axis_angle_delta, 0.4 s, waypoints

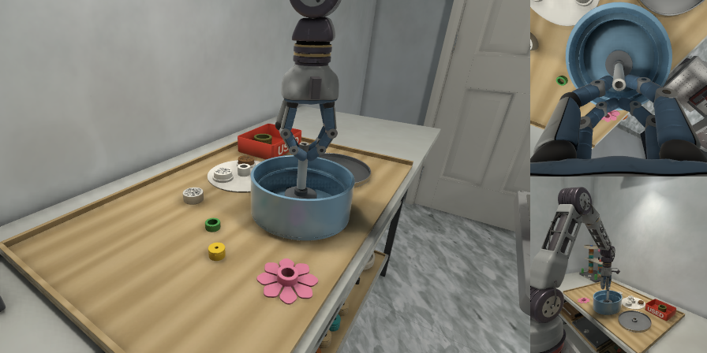R 749 155 154, 0 0 -100, -80 -61 0, 12, tips 18 -13 146, 18 15 147, -18 6 144, -18 -7 144. Base. Camera 509 640 362, 50 -75 -44, -83 -56 1

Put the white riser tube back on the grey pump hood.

position: 0.0 0.0 -0.1; rotation: 0.06 0.05 -1.00 0.9; gripper: 1.8; thumb: 0.0 -0.4 0.0; index: 0.0 0.3 0.0; middle: 0.0 0.4 0.0; ring: 0.0 -0.4 0.0
base: 0.0 0.0 0.0
